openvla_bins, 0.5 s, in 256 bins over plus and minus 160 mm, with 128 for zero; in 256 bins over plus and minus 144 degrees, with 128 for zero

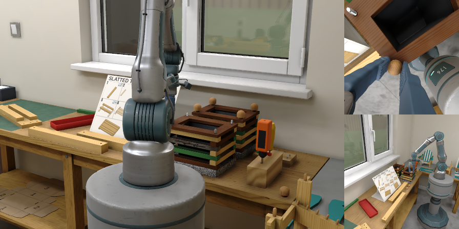R -9 24 1658, -1 97 26, 9 26 -96, 29. Base. Camera 647, 0 -96 -27

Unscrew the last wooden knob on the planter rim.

136 126 133 128 86 117 55 128 128 128
